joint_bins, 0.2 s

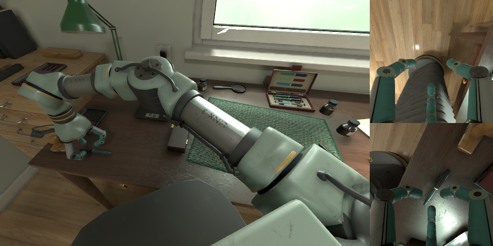R joints 97 -17 -105 52 -103 97 -113, 521 158 796, 0 0 -100, 87 -50 0, 38, tips 0 -28 133, 24 13 133, -23 14 133. L joints 99 82 -79 127 -126 134 -3, 326 405 901, 0 0 -100, 100 0 0, 71, tips 0 44 147, 37 -22 147, -37 -22 147. Torso joints 214. Base. Head -23 46. Camera 100 -28 1251, 64 -27 -72, -39 -92 0

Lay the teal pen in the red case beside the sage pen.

127 128 128 129 128 127 128 69 128 128 128 128 128 128 127 128 127 128 128 128 128 128 128 128 128 128 128 128 128 128 128 128 128 128 128 128 128 128 128 128
